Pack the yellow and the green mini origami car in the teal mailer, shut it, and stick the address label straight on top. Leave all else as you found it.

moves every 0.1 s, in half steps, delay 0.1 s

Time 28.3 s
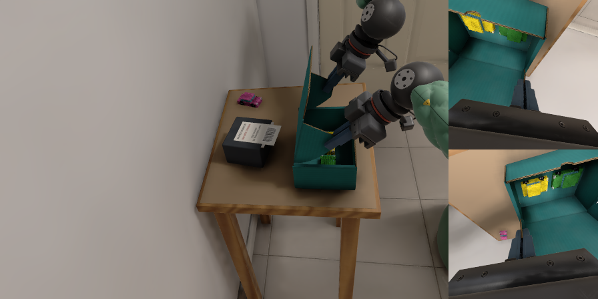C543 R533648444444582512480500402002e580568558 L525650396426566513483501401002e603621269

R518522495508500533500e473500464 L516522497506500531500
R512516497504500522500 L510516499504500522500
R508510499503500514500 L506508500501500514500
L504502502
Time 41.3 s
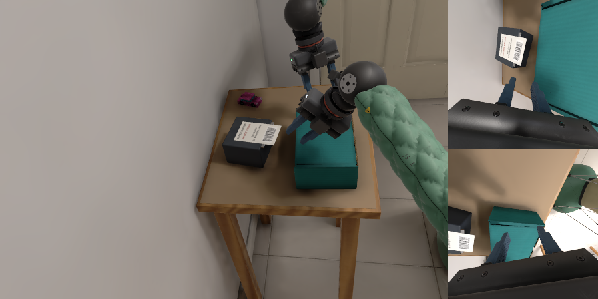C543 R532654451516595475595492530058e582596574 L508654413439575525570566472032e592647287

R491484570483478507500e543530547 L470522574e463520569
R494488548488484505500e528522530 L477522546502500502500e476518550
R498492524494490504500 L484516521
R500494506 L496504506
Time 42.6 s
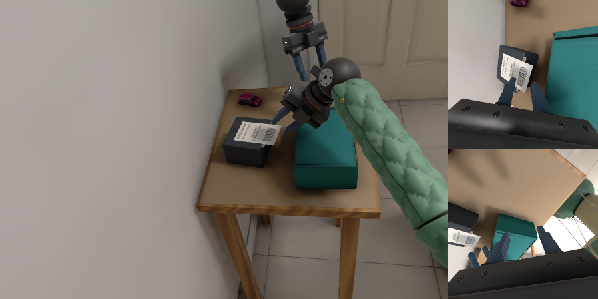C543 R530651465517593467589500545058e594602587 L501659428438574526569567473032e583650302

hold
hold
L494506498
L488516499498498500500
L482522503
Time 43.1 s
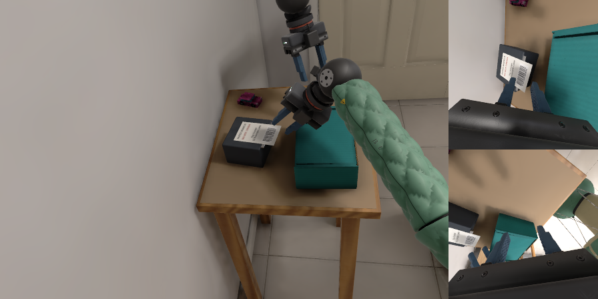C543 R530651465517593467589500545058e594602587 L501660428438574526569567473032e583651302

L479522507
L482520505
L486518503
L488508505
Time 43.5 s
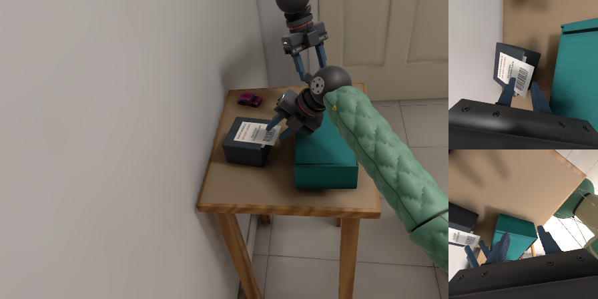C543 R530651465517593467589500545058e594602587 L496665429438574524569567473032e582653305

L490498505
L494488504e493492510
L500480500
L502476498
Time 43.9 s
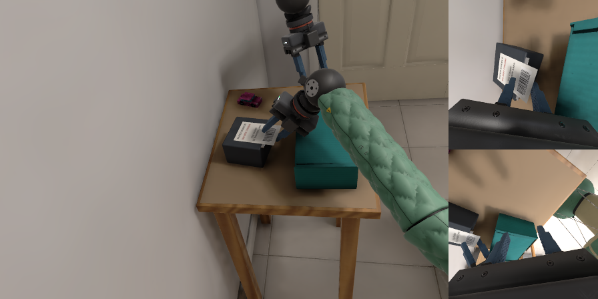C543 R530651465517593467589500545058e594602587 L494666430438575524569567473032e581653306

L502478498
hold
hold
L502496498
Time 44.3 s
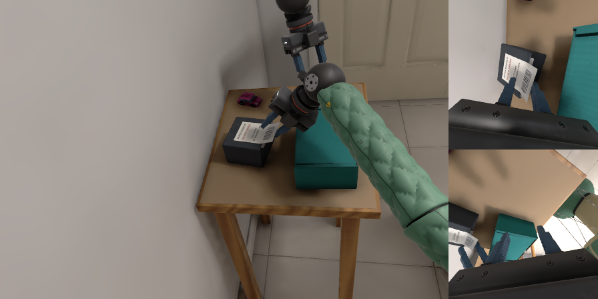C543 R530651465517593467589500545058e594602587 L494663430438574524569567473032e581651306

hold
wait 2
L502496500
hold
L502496500
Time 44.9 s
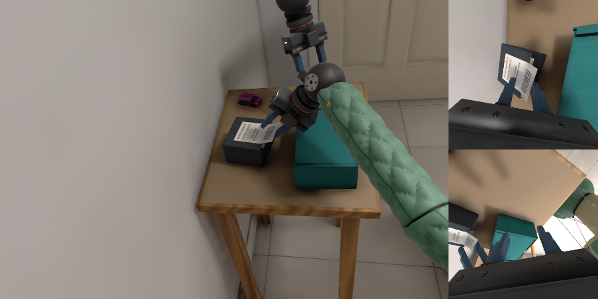C543 R530651465517593467589500545058e594602587 L494662430438574524569567473032e581651306

hold
hold
R502498500500500500469 L502496498500500500468
hold
R504496498
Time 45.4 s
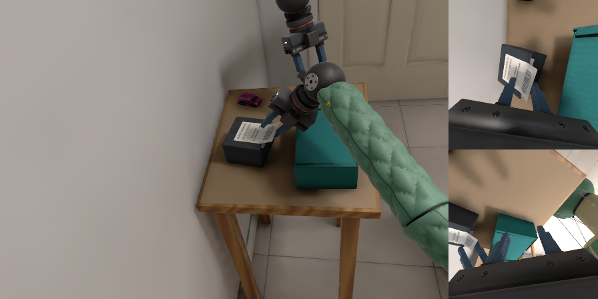C543 R530651465517593467589500545058e594602587 L494662430438574524569567473032e581651306

hold
R502496498
hold
L500488500
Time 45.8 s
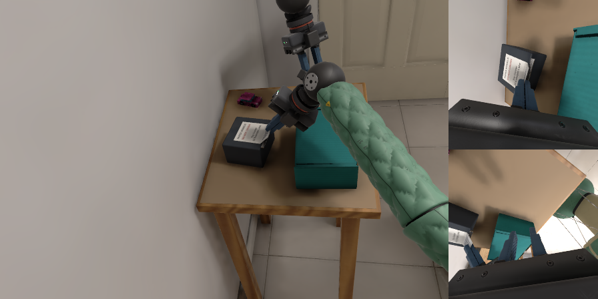C543 R530651465517593467589500545027e594602587 L493662430438574524569567473000e581651306

L496470502
L494452504
L494444504e487474513
L498438500e487466511
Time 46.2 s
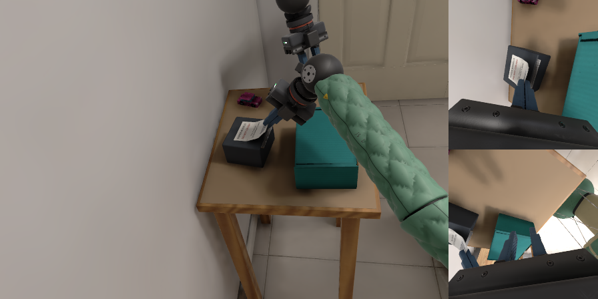C543 R530651465517593467589500545027e594602587 L492656431438575524569567473000e580649308

L502434498
L510438497500498502500
L521448493500496502500
L535462489500494500500
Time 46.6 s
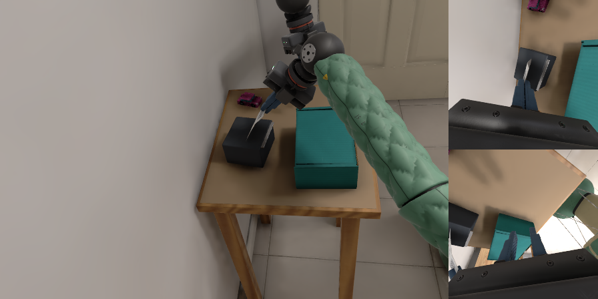C543 R530651465517593467589500545027e594602587 L493644431437574524569567473000e578641309

L549476486500492500500e505494488
L566486481500488500500e510498479
L584492474500486500500e514506473
L594498473500484500500e514510477
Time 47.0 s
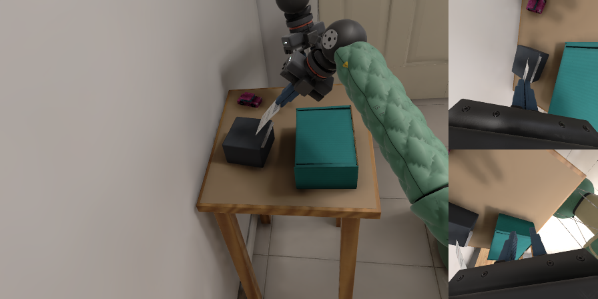C543 R530651465517593467589500545027e594602587 L504640427436574519571567478000e579639305

L598498471500482500500e514508477
L588498474500484500500e511506481
L570498479500488498500e507504490
L543500487500492498500
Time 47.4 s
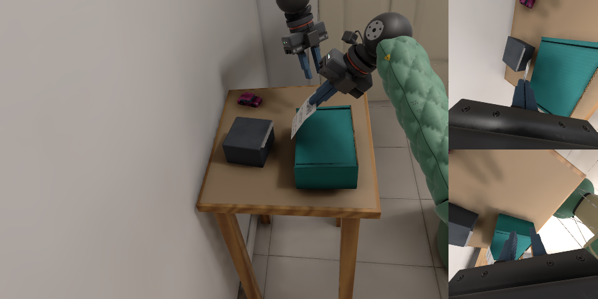C543 R530651465517593467589500545027e594602587 L523640422433574512572568487000e582639299

L521498493
hold
hold
hold
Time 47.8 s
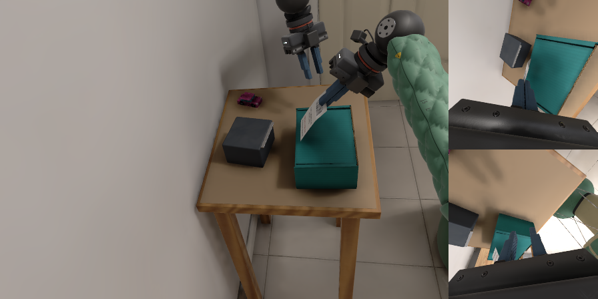C543 R530651465517593467589500545027e594602587 L527640421434574510573567488000e583639298

R498500468 L502512498
R493504435500500498500e448492450 L506526498
R489508407e431490431 L519534493
R487508401e431492427 L533530492
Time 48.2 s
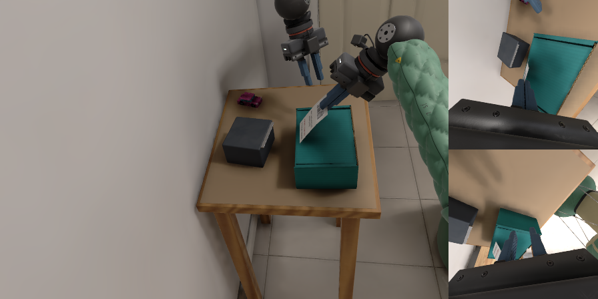C543 R528652454518593467589499545027e586600579 L528644420434574510573567488000e584642297

R488510395502500500500e428498418 L539532493
R488508397e432498417 L534536495
R488510397500500498500e434500413 L528542496
R487510403e440502413 L520542495
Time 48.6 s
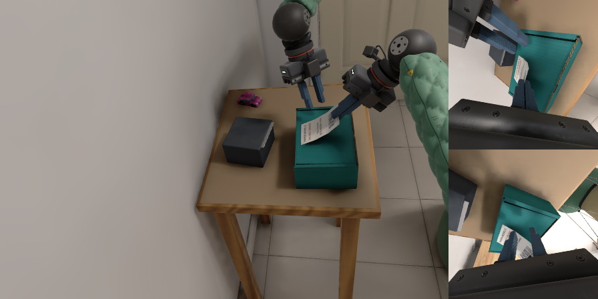C543 R525654435518593468589498545027e575599567 L534652420434574510573567488000e586646295

R490512419e451506426 L514538497
R494514441 L508530499
R498524472 L504514500
R503532492
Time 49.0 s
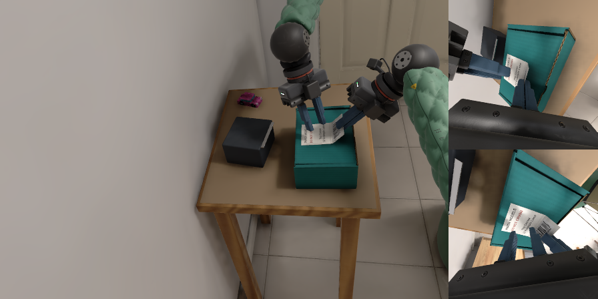C543 R523658420519593468589497545027e566599553 L536659419434574510573567488000e588651294

R502530498
R502518498
R502508498 L502498498
hold
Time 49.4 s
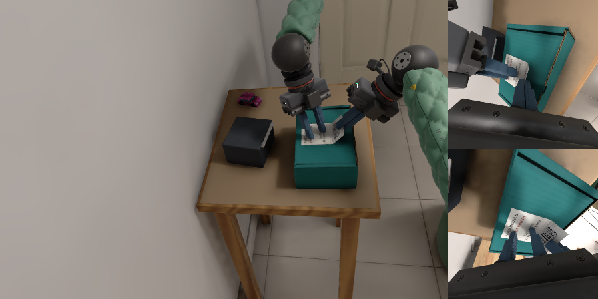C543 R523663420519593468589498545027e565602552 L537659419434574510573567488000e588651294

hold
hold
L502496498500500500514
hold
hold
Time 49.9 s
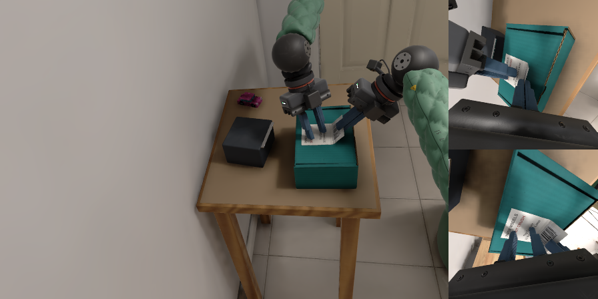C543 R523663420519593467589498545026e565602552 L537660419434574510574567488000e588652294

hold
hold
hold
R502502500 L510496499
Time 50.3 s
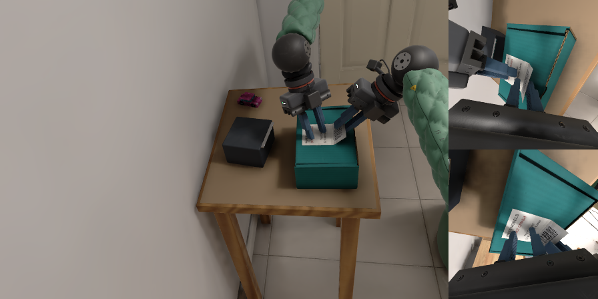C543 R523663420519593467589498545026e565602552 L536660419434574510573567488014e588652294

L524496496
R502504500500500504500 L533496490
R502504498495500514500e505502508 L531492484e514502479
R502502498493500518500 L530486470e518490469
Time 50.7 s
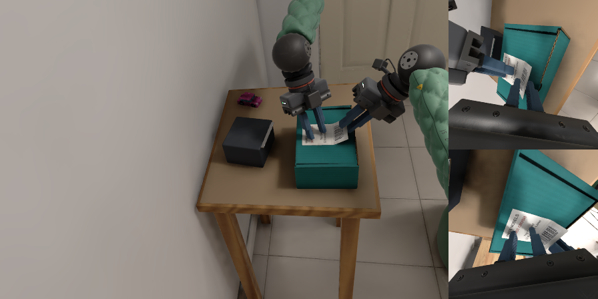C543 R523664420518593467589499545026e565602553 L540659418434574510573567488014e589652293

R502502500 L531478454
R504494498 L528476446
R508480499 L522476449
R522472496 L516482467
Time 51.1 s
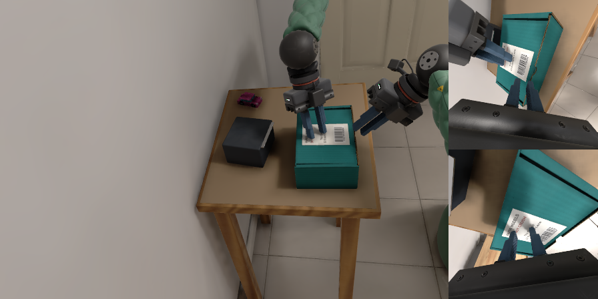C543 R523663420511593464589507545027e567602555 L546656410434574510573567488014e594650285

R545478493 L511488487
R553494492e500496500 L504494496
R541510493
R522518496
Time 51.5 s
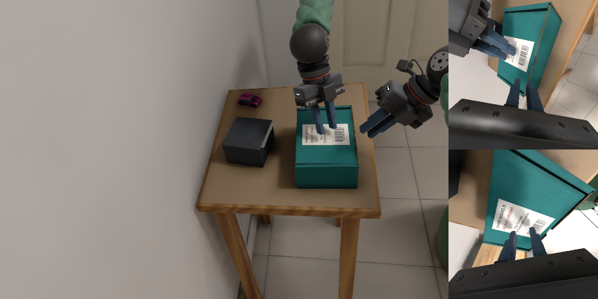C543 R530660419510593464589507545027e568600557 L548654406434574510573567488014e596649281

R508522499
R502514500
hold
R502494500
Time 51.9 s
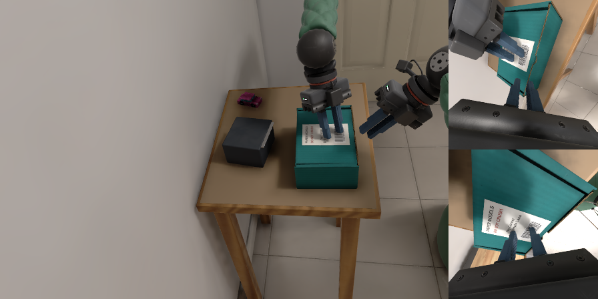C543 R533664418511593464589507545026e568601557 L548654406434574510574567488014e596649281

R502474498
R500466498
R502476498
hold
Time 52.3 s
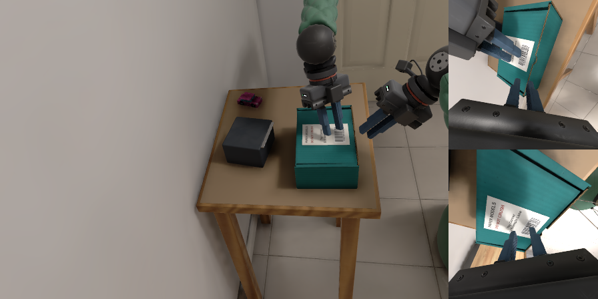C543 R533660418511593464589507545027e568600557 L548654406434574510574567488014e596649281

R502498500
hold
hold
hold
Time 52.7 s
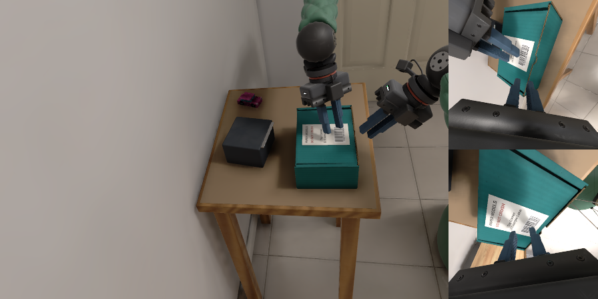C543 R533660418511593464589507545027e568600557 L548654406434574510573567488014e596649281

R502498500
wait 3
R505482518500500500540e507498511 L499482484500500500540
R509466541500500500540e522494532 L496466470500500500540
R514452559500500502540e533490545 L497452458500500502540
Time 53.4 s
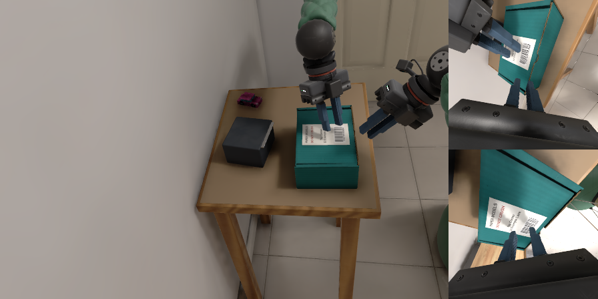C543 R533658421511593464589507545032e569599558 L548652404434575510574567488017e597648280

R515446569500500500537e538492551 L496446450500500502540
R515444571e540496551 L494444445500500500530
R513448567500500500500e541498549 L494448449
R510458551e530500534 L495458462
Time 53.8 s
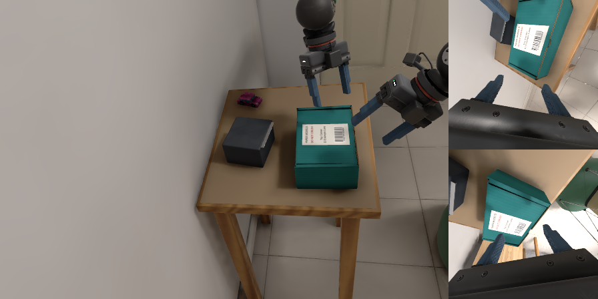C543 R536647435510593463589508545080e579596570 L546641394434574510573567488080e603642273

R507468539e520500524 L496470470
R505484518 L499486484
hold
hold
